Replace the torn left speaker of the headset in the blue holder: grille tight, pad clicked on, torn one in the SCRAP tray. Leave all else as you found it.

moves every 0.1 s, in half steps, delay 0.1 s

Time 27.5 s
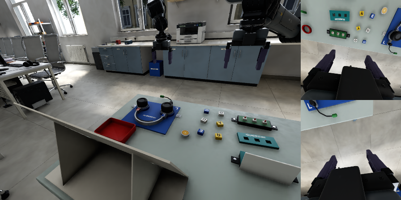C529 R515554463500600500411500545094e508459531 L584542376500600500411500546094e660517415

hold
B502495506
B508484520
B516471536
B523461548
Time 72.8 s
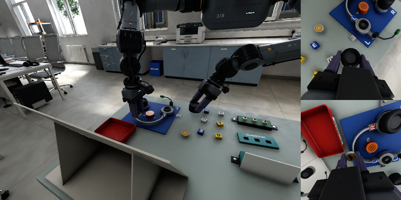C529 R478583368501600500553499585030e484477432 L546589385443582495490500600058e661524380

R425514457500504503500
R456522472
R484532491
R496524502
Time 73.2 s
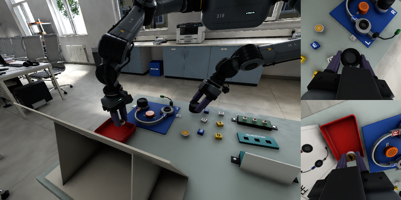C529 R463586358500600500555500584030e495485419 L546589385443582495491500600058e661524380

R499508502
hold
R498500499
hold
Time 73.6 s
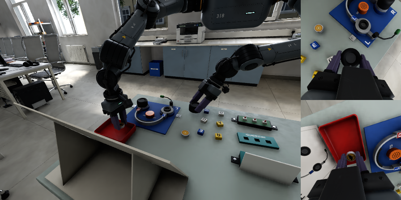C529 R462589358500600500555500584030e497488418 L546589385443582495491500600058e661524380

hold
R500512500
R500524500
R503530500
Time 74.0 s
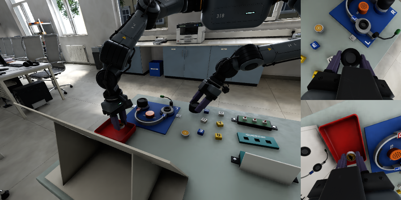C529 R462590358499600500555500583030e498489417 L546589385443582495491500600058e661524380

R501528498498500499514
R498522499
R498516499
R500508500
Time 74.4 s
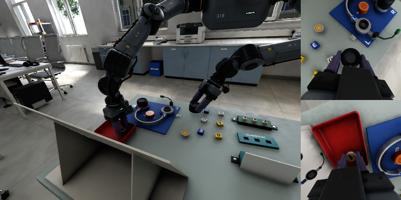C529 R462596358500600500555500583032e501494416 L546590385443582495491500600058e661524380

hold
hold
hold
hold
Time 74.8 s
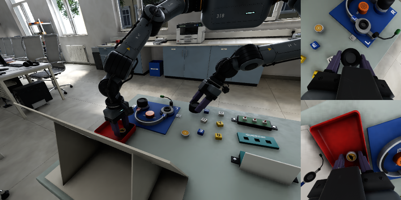C529 R462597358500600500555500583044e502495416 L546590385443582495491500600058e661524380

hold
R500486500
R503468500500500500512
R512452497
R531448495502498501500
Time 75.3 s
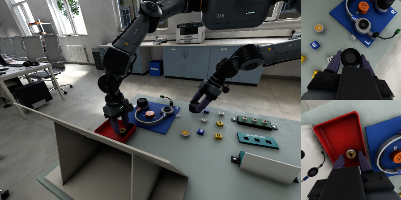C529 R463592358500600500555500583044e499492417 L546590385443582495491500600058e661524380

R560466493
R586490489501496498500
R596502489
R597500487500496500500
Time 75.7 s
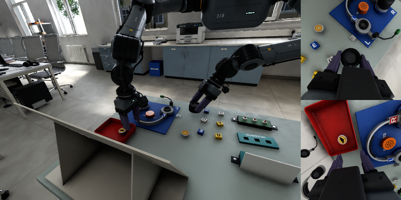C529 R478586356500600500553500585056e493483421 L546590385443582495491500600058e661524380

R596500489500496500500
R596500489500496500500
R596500489501496498500
R594500488501496498500e524498478
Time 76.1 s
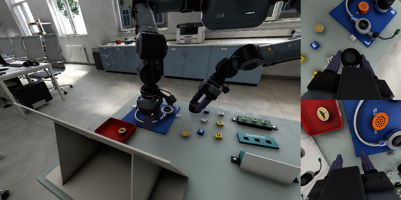C529 R499586354499600500551500586056e494481419 L546590385443582495491500600058e661524380

R594502488500496500500e528494476
R594502488500496500500e531500475
R588502488498496499500
R577506490500496500500
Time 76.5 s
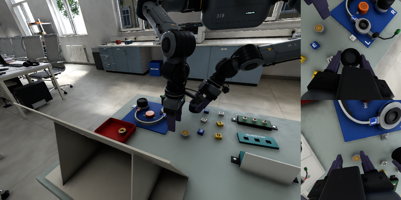C529 R520586351500600500548500588056e501481414 L546590385443582495491500600058e661524380

R544518495
R517526498
R502518501
hold
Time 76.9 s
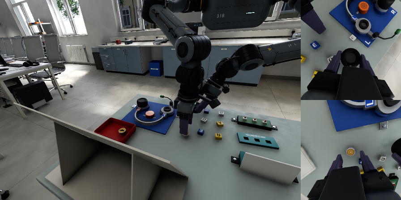C529 R529590350499600500547500588056e506484410 L546590385443582495491500600058e661524380

hold
hold
R498514499
R498530499
R500534500
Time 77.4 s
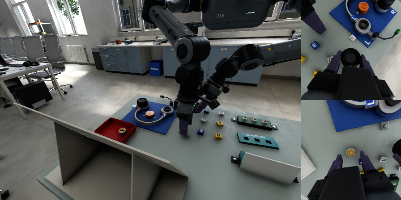C529 R528592350500600500547500588056e506485410 L546589385443582495491500600058e661524380

R500528500
R498516499
hold
R500500500
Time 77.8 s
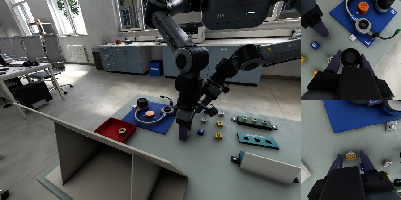C529 R528598350500600500547500588056e508489409 L546590385443582495491500600058e661524380

R500500500498500499465
hold
hold
hold
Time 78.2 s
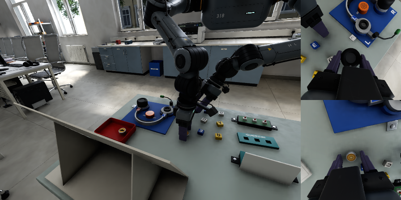C529 R528598350500600500547500588056e508489410 L546590385443582495491500600058e661524380

hold
hold
hold
hold
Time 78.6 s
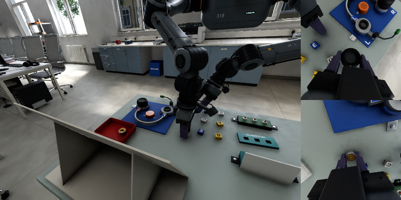C529 R528598350500600500547500588030e508489410 L546590385443582495491500600058e661524380

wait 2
R500484500
R499466502
R496444505
R495432516
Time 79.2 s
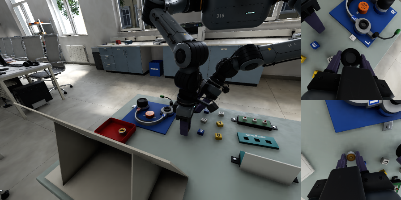C529 R528593351500600499547501588030e506487410 L546590385443582495491500600058e661524380

R484448545
R474476575503500500500
R469494592
R469498592
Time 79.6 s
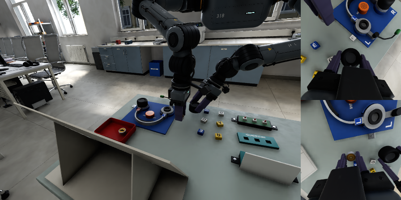C529 R524583363500600500547500588030e495479418 L546590385443582495491500600058e661524380

R469502589
R470502587
R474506583
R476510569e468498556
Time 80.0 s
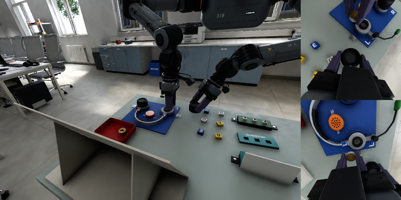C529 R517583382500600500547500588030e482478434 L546589385443582495491500600058e661524380

R486520539e487500525
R496526512
R501518498
hold
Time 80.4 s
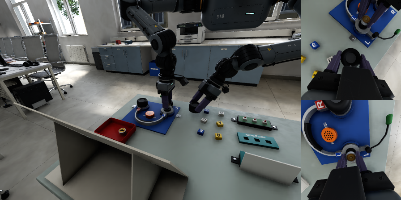C529 R514588390500600500547500588030e478479441 L546590385443582495491500600058e661525380

hold
hold
R502506501
R500512503
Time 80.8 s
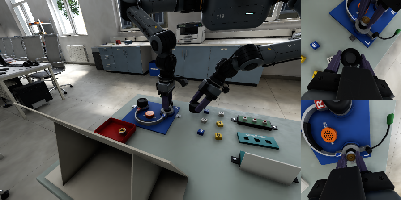C529 R514589390500600500547500588030e479479440 L546589385443582495491500600058e661525380

R499514502
R498512499
hold
R500502500
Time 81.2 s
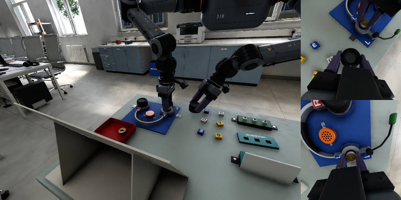C529 R514591390500600500547500589030e479481440 L546589385443582495491500600058e661525380

hold
hold
R499502502500500500517
hold
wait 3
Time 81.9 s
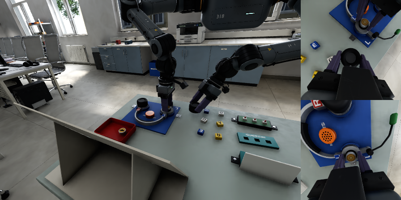C529 R514591390500600500547500589047e479481440 L546590385443582495491500600058e661525380

hold
R500490500
R500472500
R478466496500496500512
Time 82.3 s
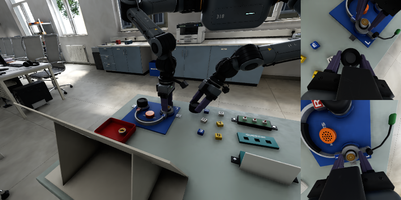C529 R514589390500600500547500589047e479480440 L546590385443582495491500600058e661525380

R440478487500488500500
R412492484500482500500
R406498485500482500500
R426508490500486500500
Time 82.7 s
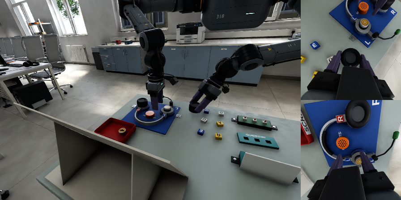C529 R500585387500600500538500593059e476477445 L546589385443582495491500600058e661525380

R460524493500492500500
R487526498
R498512499
hold
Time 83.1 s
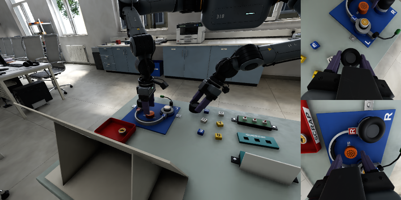C529 R492589386500600500533500594059e476479445 L547590385443582495491500600058e661525380

hold
hold
R501518498
R501534498
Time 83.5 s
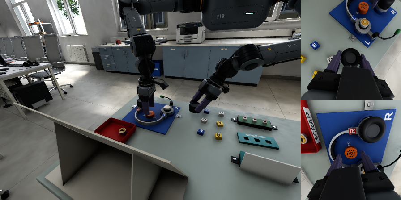C529 R492590386500600500533500594059e476479445 L546590385443582495491500600058e661525380

R502538501
R500532500
R500520500
R500506500
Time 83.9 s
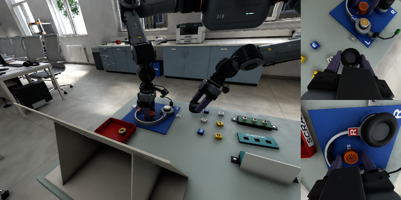C529 R492597386500600500533500594059e478482443 L546590385443582495491500600058e661525380

hold
R499498502500500500476
R500500500
hold
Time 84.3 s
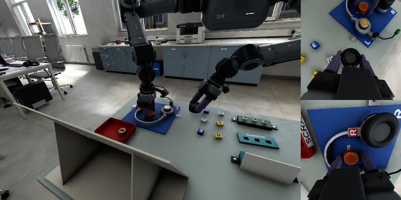C529 R492597386500600500533500594059e478483443 L546590385443582495491500600058e661525380

hold
hold
hold
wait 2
R500482500
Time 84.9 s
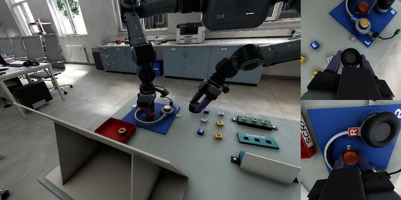C529 R492597386500600500533500594043e478483443 L546590385443582495491500600058e661525380

R500462500e495472506
R504442501500498500500e492464514
R510436503500494500500
R525456506500482500500
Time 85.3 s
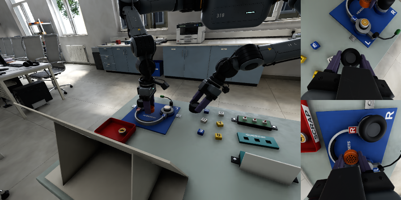C529 R493588386500600499532500595043e477478445 L546589385443582495491500600058e661524380

R540482507502472501500
R547498507502468501500
R550500507501466498500
R548500509501466498500
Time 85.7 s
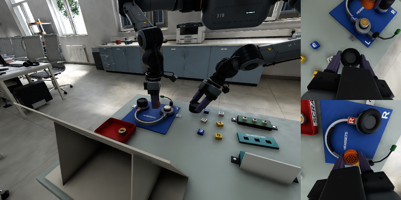C529 R502584387500600500511500599043e476475445 L546590385443582495491500600058e661524380

R546500509500466500500
R544502508500468500500
R540504507500472500500
R526514505500484500500
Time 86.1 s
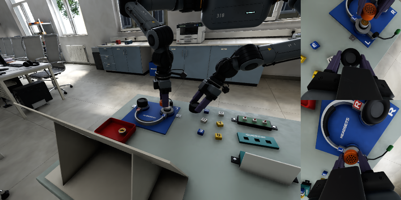C529 R512584389500600500485500599043e478475442 L546590385443582495491500600058e661524380

R512522501500494500500
R503516500
hold
hold
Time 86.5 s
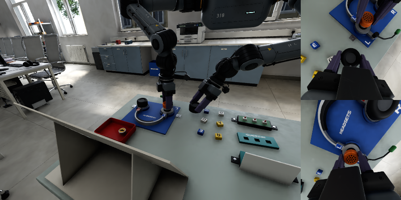C529 R514587390500600500480500598043e479477439 L546589385443582495491500600058e661524380

R499508502
R500516500
R500516500
R500514500498508499500
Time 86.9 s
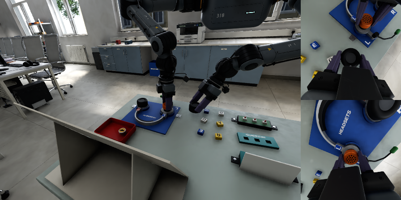C529 R514589390500600500480500598043e479478439 L546590385443582495491500600058e661524380

R500508500498550499500
R500502500500594500500e498512506
R500502500500612500500
R500502500500616500500
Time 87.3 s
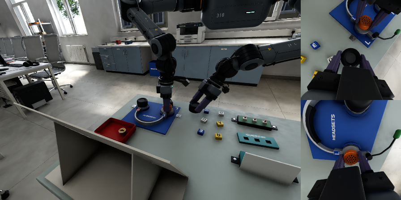C529 R514591390500600500529500596043e479480440 L546589385443582495491500600058e661524380

R500502500500616500500
R500502500500616500500e498512506
R500502500500616500500
R500502500500616500500
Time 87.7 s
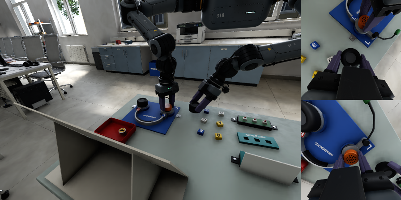C529 R514591390500600500596500527043e478484442 L546590385443582495491500600058e661524380

R500502500500616500500
R500502500500616500500
R500502500500616500500e500510503
R500502500500616500500
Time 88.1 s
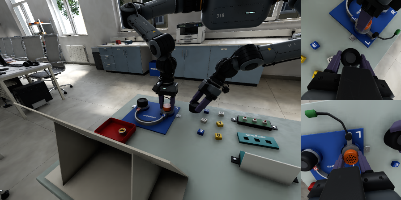C529 R514591390500600500587500451043e478487444 L546590385443582495491500600058e661524380

R500502500500616500500
R500502500500616500500
R500502500500616500500
R500502500500616500500e500510503
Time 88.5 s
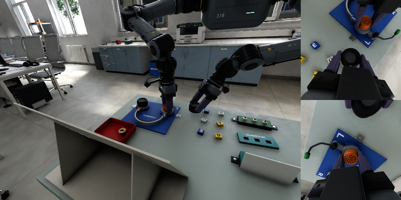C529 R514591390500600500516500401043e478490445 L546589385443582495491500600058e661524380

R500502500500616500500
R500502500500616500500
R500502500500616500500
R500502500500616500500e501510506
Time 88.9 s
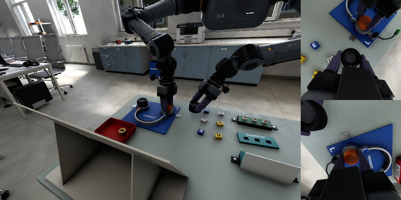C529 R514591390500600500433500426043e478493446 L546589385443582495491500600058e661524380

R500502500500616500500
R500502500500616500510
R502502501500616500500e501512506
R502502501500608500500
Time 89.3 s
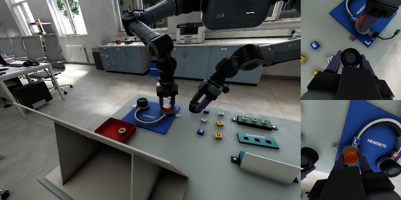C529 R514591390500600500400500506043e478496447 L546590385443582495491500600058e661524380

R500502500500566500500
R500502500500522500500
hold
hold
